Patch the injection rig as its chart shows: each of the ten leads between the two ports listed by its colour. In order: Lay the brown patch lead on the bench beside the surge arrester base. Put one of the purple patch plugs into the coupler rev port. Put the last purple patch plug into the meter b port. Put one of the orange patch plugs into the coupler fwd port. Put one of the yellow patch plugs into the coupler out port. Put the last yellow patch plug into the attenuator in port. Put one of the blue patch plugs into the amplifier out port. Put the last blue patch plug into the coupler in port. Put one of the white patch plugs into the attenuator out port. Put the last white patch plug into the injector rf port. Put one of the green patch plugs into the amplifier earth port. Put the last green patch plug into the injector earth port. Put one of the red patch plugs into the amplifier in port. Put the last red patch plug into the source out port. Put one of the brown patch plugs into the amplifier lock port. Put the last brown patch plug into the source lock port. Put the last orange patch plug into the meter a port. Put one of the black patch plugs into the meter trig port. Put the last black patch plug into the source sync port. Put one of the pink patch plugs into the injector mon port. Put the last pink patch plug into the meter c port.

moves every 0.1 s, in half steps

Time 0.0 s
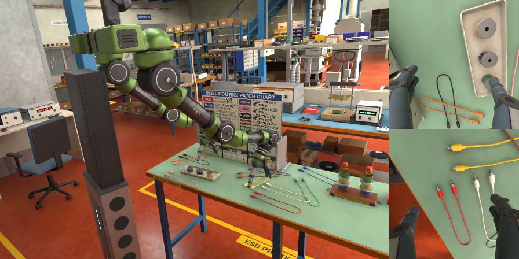C519 R568682563500600500581500558126t500425646i512574647m488574647e516596526 L503682653500600500419500442126t500575645i512426647m488426647e451596616

R497498498 L497498498
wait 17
Rt500501500i500499500m500499500 Lt500499500i500501500m500501500
R494498501500506500500t500509500i500491500m500491500 L494500501501504498500t500491500i500509500m500509500
R489500505498512499500t500512500i500488500m500488500 L492504504504510498500t500488500i500512500m500512500
R481502513498524499500t500511500i500489500m500489500 L485510511508520496500t500489500i500511500m500511500
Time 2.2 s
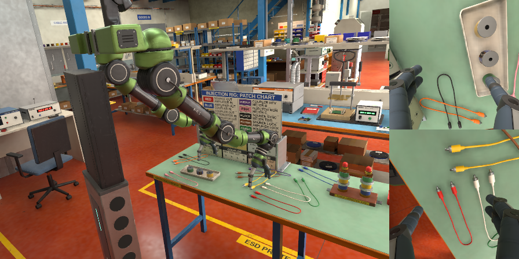C519 R567682564500600499583500555112t500435646i512564647m488564647e516596526 L503683654501600501417501444113t500566646i512436647m488436647e451596615

R473506520497534498500t500510499i500490499m500490499 L478516516512532494500t500489500i500511500m500511500
R463508528496548499500t500511500i500489500m500489500 L468522521517544490500t500489500i500511500m500511500
R454508533494560501500t500511500i500489500m500489500 L454522523520556490500t500489500i500511500m500511500
R445508539494572501500t500512500i500488500m500488500 L428514515522566494500t500489500i500511500m500511500
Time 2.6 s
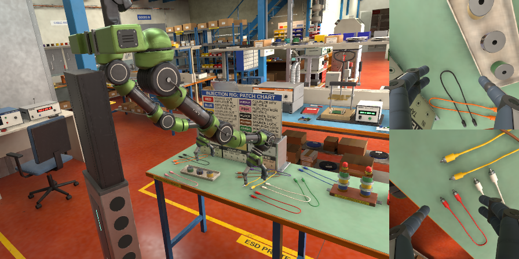C519 R562684569500600497595501531088t500447646i512552647m488552647e514597527 L498686657507599509406509467088t500553646i512448647m488448647e444603611

R439506545492578501500t500511498i500489497m500489497 L404500503524574497500t500489498i500511497m500511497
R436506545492582501500t500511494i500489493m500489493 L379486487525578503500t500489494i500511493m500511493
R434502544490584503500t500512488i500488487m500488487 L364474474524578507500t500488489i500512488m500512488
R431502542492584504500t500512485i500488486m500488486 L360468466523574509500t500488485i500512486m500512486
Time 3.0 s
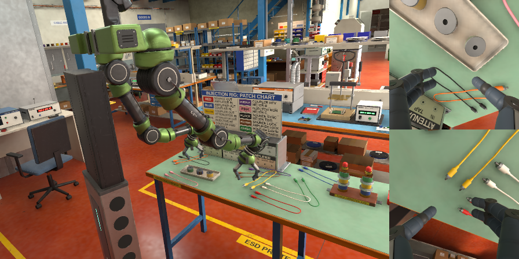C519 R552685577497600492599502485057t500462638i512536638m488536638e509601526 L479685656512598517401510511058t500539638i512463638m488463638e423617596

R433500543492584504500t500511489i500489490m500489490 L366466463522568511500t500489489i500511490m500511490
R433500543491584506500t500511494i500490495m500490495 L384468466517556510500t500489494i500511495m500511495
R433498543493584507500t500510498i500491499m500491499 L405474471515546510500t500490498i500510499m500510499
R433498543493584507500t500507497i500495498m500495498 L432480478510534507500t500496498i500503499m500503499
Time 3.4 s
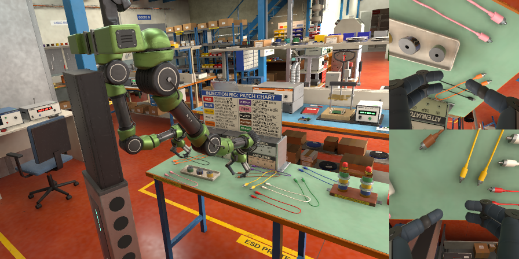C519 R541685584490599490581503442033t500475629i512524631m488524631e501607523 L461680651513597522409503542033t500526630i512476631m488476631e402623580

R433498543493584507500t500503500i500497500m500497500 L453486486508522506500t500488494i500509496m500509496
R431496542493584507500t500506497i500495498m500495498 L474492491505512503500t500497499i500502499m500502499
R432496540494584508500t500513493i500490496m500490496 Lt500490496i500508498m500508498
R430496539495584507500t500502500i500498500m500498500 L495498497t500503503i500498502m500498502
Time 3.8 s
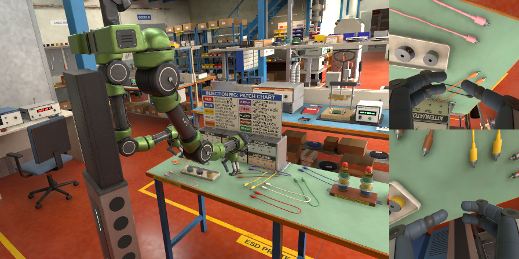C519 R530685591481598492545502411017t500484625i512517628m488517628e491613518 L456678650513596524413500549020t500518626i512481629m488481629e396623576

R432496537497584508500t500497503i500502502m500502502 Li500499502m500499502
R436496535497580508500t500493505 Lt500504503
R440496533499574509500 Lt500502501
R449496527499564509500
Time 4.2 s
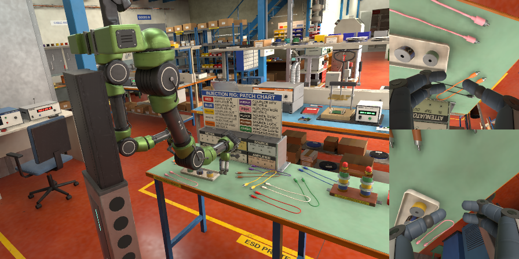C519 R519684597476597500503500400026t500478629i512521631m488521631e482617512 L456678650513596524413499549026t500522629i512479631m488479631e396623576

R457498523500554507500
R468498517501540506500
R477498511500528503500
hold
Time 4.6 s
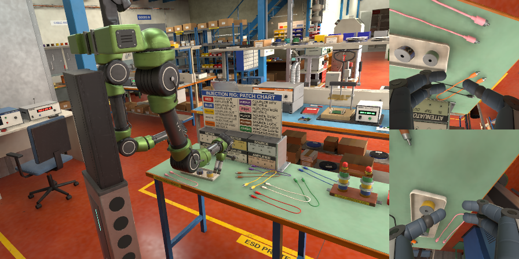C519 R514684600473596506480500402026t500478629i512521631m488521631e477619509 L456678650513596524413499549026t500522629i512479631m488479631e396623576

hold
R497500498
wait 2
R498498499
hold
L498498496
R498496496
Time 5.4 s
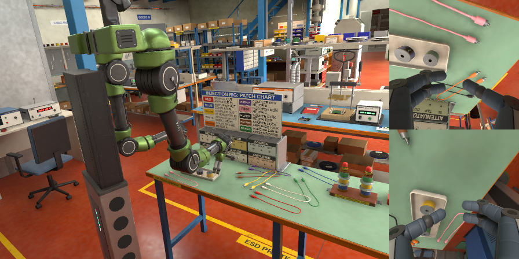C519 R514684600473596506479500402026t500478629i512521631m488521631e477619509 L456678650513596524413499549026t500522629i512479631m488479631e396623576

hold
R498498496
hold
hold
B503499501
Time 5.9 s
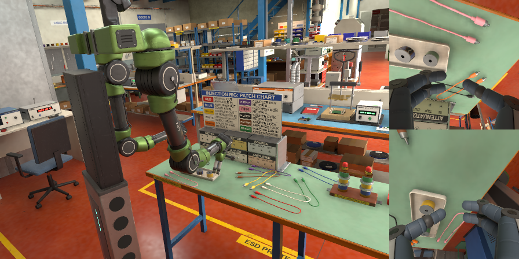C519 R514684600473596506479500402026t500478629i512521631m488521631e476619509 L456678650513596524413499549026t500522629i512479631m488479631e395623575

B511496503
B523493506
B535489509
B544486511
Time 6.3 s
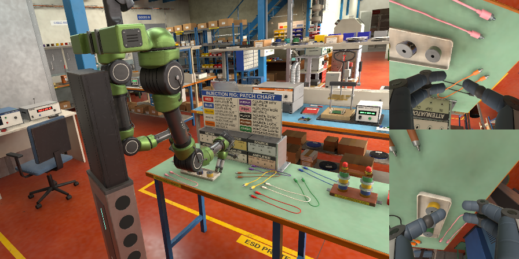C519 R519683604474596506480500402026t500478629i512521631m488521631e485619512 L461678653513596524412500547026t500522629i512479631m488479631e403623578

B551483513
B554483514
B554483514
B550484513
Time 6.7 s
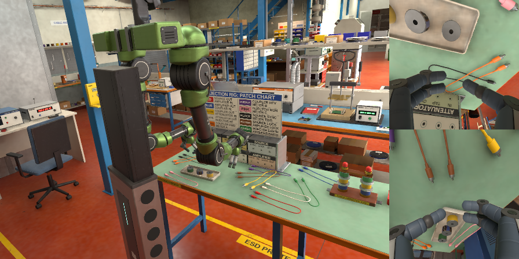C519 R540684616473596504484500401026t500478629i512521631m488521631e507619522 L480678662511596525410499544026t500522629i512479631m488479631e422623585

B543486512
B534489509
R494496498 B523493506
B511497503
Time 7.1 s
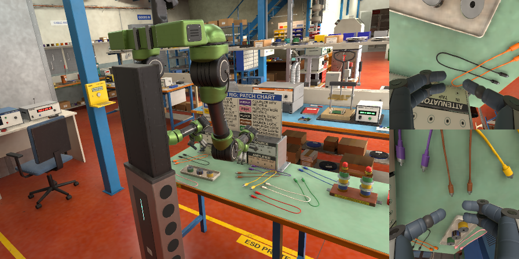C519 R552684624473596504487500401026t500478629i512521631m488521631e521619529 L490678669511596525409499541026t500522629i512479631m488479631e435623589

L494498498
hold
hold
hold
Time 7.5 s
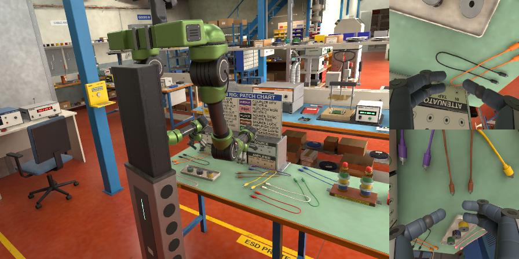C519 R550684624473596504487500401026t500478629i512521631m488521631e522619530 L489678668511596525409500541026t500522629i512479631m488479631e435623590

hold
hold
hold
hold
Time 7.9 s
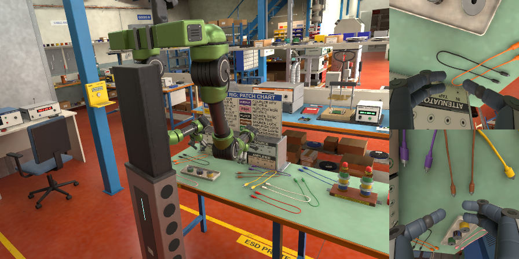C519 R552684625473596504487500401026t500478629i512521631m488521631e522619530 L491678669511596525409499541026t500522629i512479631m488479631e436623590

hold
hold
hold
hold
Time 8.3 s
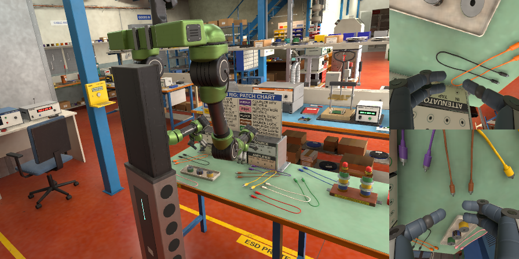C519 R551684624473596504487500401026t500478629i512521631m488521631e522619530 L490678669511596525409500541026t500522629i512479631m488479631e436623590

R501510498
R498524499
R497542497
R496556499
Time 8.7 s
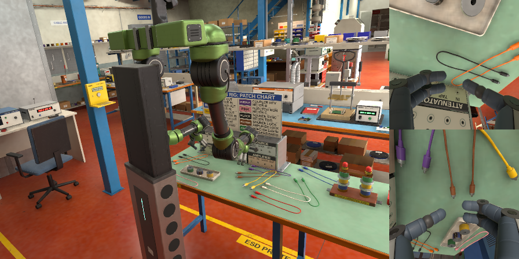C519 R551687625473596504487500401026t500478629i512521631m488521631e522619531 L490678669511596525409499541026t500522629i512479631m488479631e436623590

R496570502500498500500
R497576503
R497572503
R499562502
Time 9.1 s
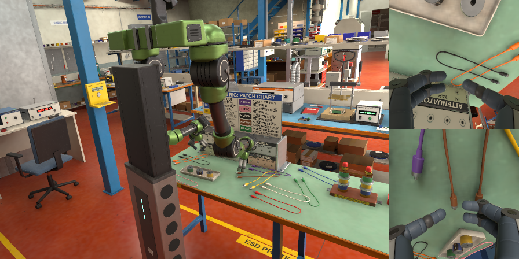C519 R551699625472596503488500401026t500478629i512521631m488521631e524618534 L490678669511596525409499541026t500522629i512479631m488479631e436623590

R498546499
R500532497
hold
hold
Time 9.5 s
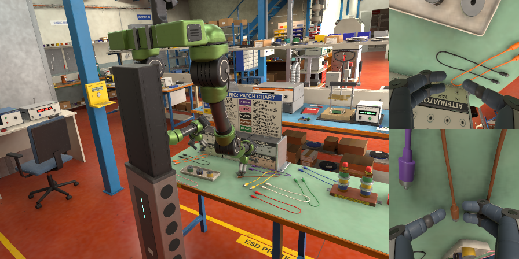C519 R551705625472596503488500401026t500478629i512521629m488521631e525617537 L490678669511596525409499541026t500522629i512479631m488479631e436623590

hold
hold
Ri500501502
hold
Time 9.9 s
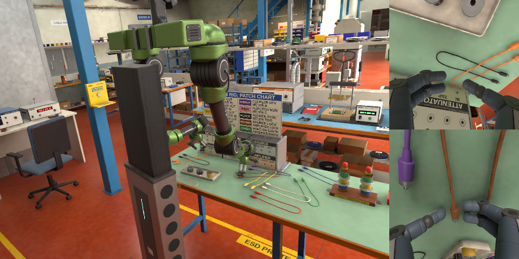C519 R551705625473596503488500401026t500478629i512521629m488521631e526617537 L490678669511596525409500541026t500522629i512479631m488479631e436623590

Ri500501503
Rt500505500i500496502m500495500
hold
Ri500496501m500495500
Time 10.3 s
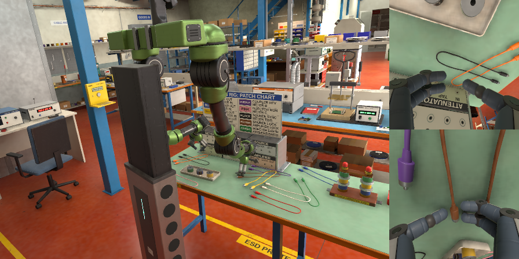C519 R551705625473596503488500401019t500482629i512518629m488517631e526617537 L490678669511596525409499541026t500522629i512479631m488479631e436623590

Rt500505500i500496501m500495500
R497504497t500504500i500496501m500495500
Rt500504501m500495500
Rt500504501i500497502m500495500
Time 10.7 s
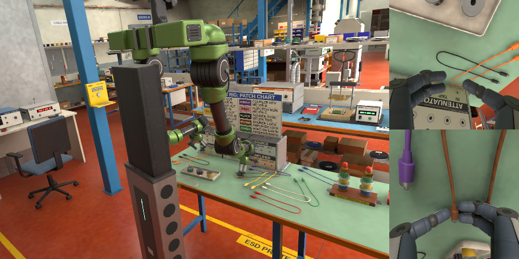C519 R551705625473596503488500401010t500486629i512514629m488513631e526617537 L490678669511596525409499541026t500522629i512479631m488479631e436623590

Rt500502501i500497502m500499500
Rt500499500i500497501
Ri500496501
Rt500505497i500498499m500495497
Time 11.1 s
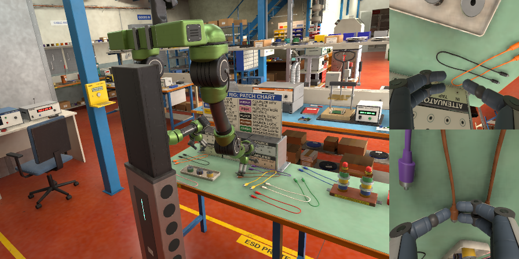C519 R551705625473596503488500401009t500486629i512511629m488512631e525617537 L490678669511596525409499541026t500522629i512479631m488479631e436623590

Rt500515491i500493497m500489494
Rt500522484i500487493m500483490
Rt500522482i500485491m500482488
Rt500519485m500481488
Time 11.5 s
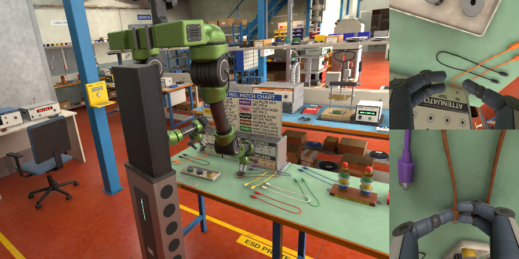C519 R551705625473596503488500401004t500491626i512512629m488512631e525617537 L490678669511596525409499541026t500522629i512479631m488479631e436623590

hold
hold
R496498499 L492500494
R492492501 L483500486
R483486501 L468500473
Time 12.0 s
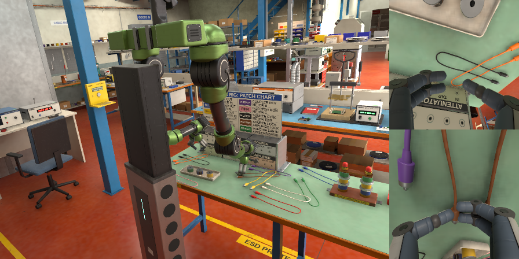C519 R551705625473596503488500401003t500491626i512512629m488512631e525617537 L489678668511596525409499541026t500522629i512479631m488479631e435623589

R473478504t500516488i500485492m500482488 L454498461
R458476506t500513491i500488494m500484490 L445498451
R445474509t500512493i500489495m500486492 L443498449
R437468512 L453498457
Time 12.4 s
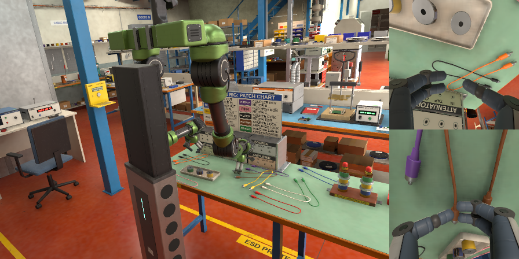C519 R545702627473596503488500401004t500491626i512512629m488512631e522618534 L481678662511596525409500541026t500522629i512479631m488479631e427622582

R433458514502498501500t500512492 L465498470
R437438515505494504500 L480500483
R443420512506490508500
R448408508508486509500
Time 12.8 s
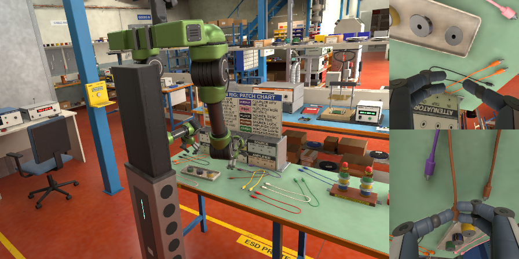C519 R535693629471596504490501400004t500491626i512512630m488512631e518620531 L477678658511596525409500541026t500522629i512479631m488479631e423621579

R448400508509482511500
R447396507511480512500t500515490i500487493m500484490
R449388507512478513500t500516488i500485492m500482489
R459376505514476514500t500518486i500484490m500480487 L500498497
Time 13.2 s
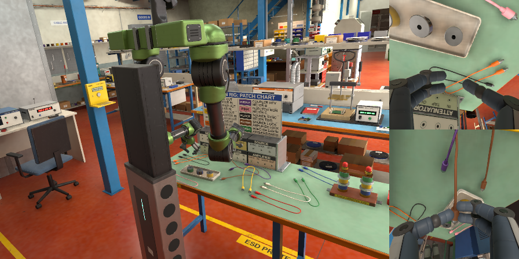C519 R526677631465594506500507400004t500491626i512512630m488512631e517620528 L477678658511596525409500541026t500522629i512479631m488479631e423621579

R473364501517472517500
R491354498519468518500i500484490
R506348492522464521500
R518346489522464521500
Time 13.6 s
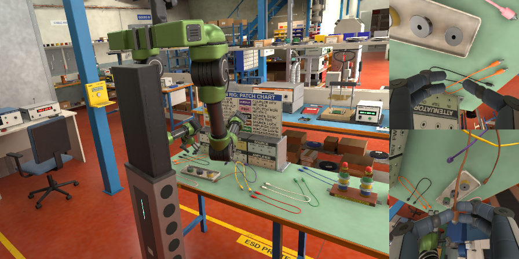C519 R523654631455589509516518403003t500491626i512511630m488512631e518620530 L477678658511596525409500541026t500522629i512479631m488479631e423621579

R524348487522464521500
R526354485523464519500
R527362486523464519500
R527370484521466518500
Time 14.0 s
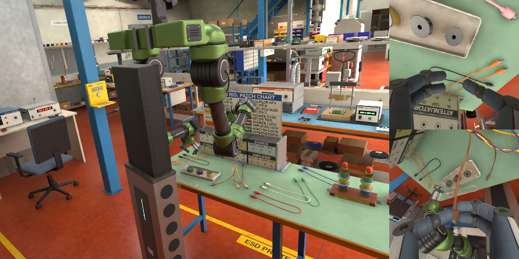C519 R527630629444582510532533411003t500491626i512511630m488512631e525617536 L477678658511596525409500541026t500522629i512479631m488479631e423621579

R527374484520468517500
R526380485518470516500
R526386485518470516500
R523394485517472514500
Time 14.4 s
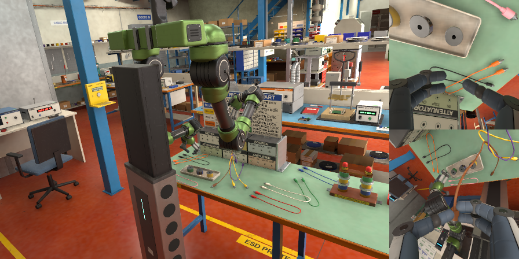C519 R531610627435576508543545422003t500491626i512511630m488512631e532613543 L477678658511596525409499541026t500522629i512479631m488479631e423621579

R522402487517474514500
R519410487517476511500
R519416487515478510500
R516420487513480509500
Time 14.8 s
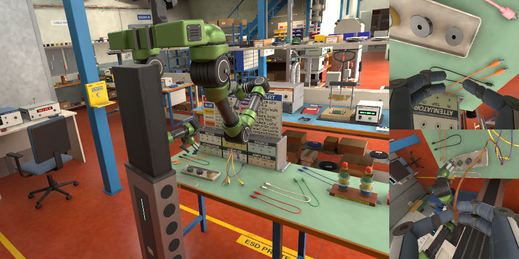C519 R535595625429570506550555433003t500491626i512511630m488512631e539608549 L477678658511596525409499541026t500522629i512479631m488479631e423621579

R516424487512482510500t500516489i500486492m500483489
R515428489512482510500t500513492i500489494m500485491
R515434489511484509500
R513438490512484508500
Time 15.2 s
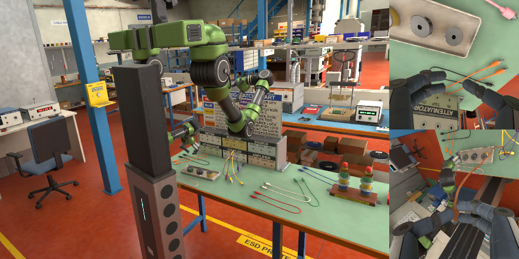C519 R537583624425566503553562442004t500491626i512512630m488512631e544603554 L477678658511596525409499541026t500522629i512479631m488479631e423621579

R512442489510486506500t500514491i500488493m500484491
R511448491509486505500t500516488i500486491m500483489
R508454491508488506500t500518487i500484490m500481488
R506460492506490505500t500518486m500480487
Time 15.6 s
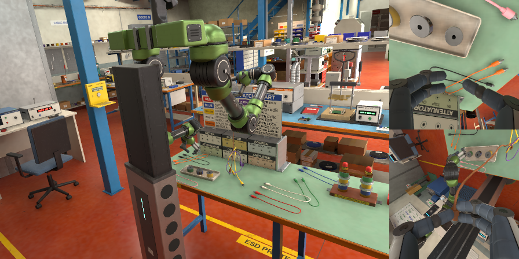C519 R539574622423564500555567450003t500491626i512512630m488512631e548599557 L477678658511596525409499541026t500522629i512479631m488479631e423621578

R506466492506492505500
R505470494505492504500
R505474494505494504500
R502480494503494503500
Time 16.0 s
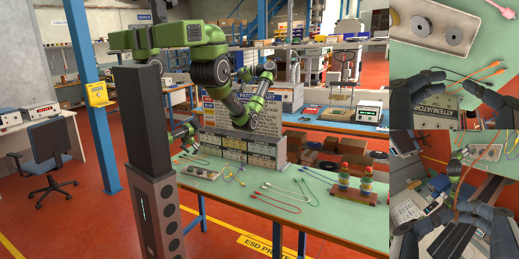C519 R541569622421561499555570455003t500491626i512511630m488512631e550596559 L477678658511596525409499541026t500522629i512479631m488479631e423621578

R502486494
R501490496503498500500t500517487m500481488
Rt500514490i500487492m500484490
Rt500513492i500489493m500485491
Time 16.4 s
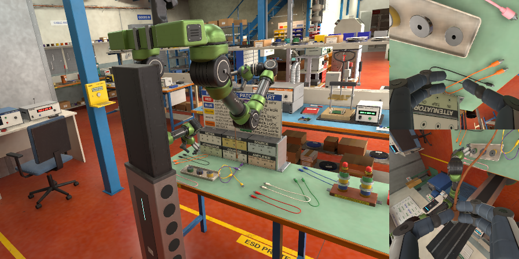C519 R541567621421561498556571456003t500491626i512511630m488512631e551596560 L477678658511596525409499541026t500522629i512479631m488479631e423621578

hold
hold
hold
hold
